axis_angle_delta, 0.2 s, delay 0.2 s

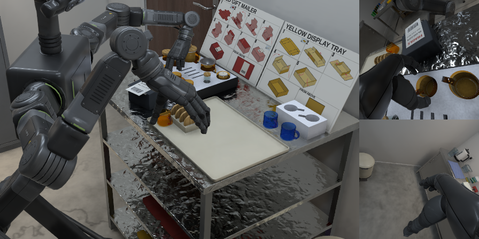R 428 -356 415, 0 0 -100, 100 0 0, 96, tips 15 -12 123, 21 106 124, 4 106 125, -13 107 122, -28 104 102. L 297 565 74, 1 0 -100, 38 92 0, 61, tips 14 -9 124, 24 -84 125, 6 -86 126, -10 -41 61, -22 -40 55. Base. Camera 550 -1325 1036, -10 84 -53, 99 12 0

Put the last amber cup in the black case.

right position: 0.0 0.0 0.0
left position: -0.2 -7.9 3.3; rotation: 0.01 0.04 1.00 5.4; gripper: 6.0; thumb: 0.1 0.0 0.0; index: 0.0 0.0 0.0; middle: 0.0 0.2 0.0; ring: 0.0 0.0 0.3; little: 0.1 0.1 0.4
base: 0.0 0.0 0.0
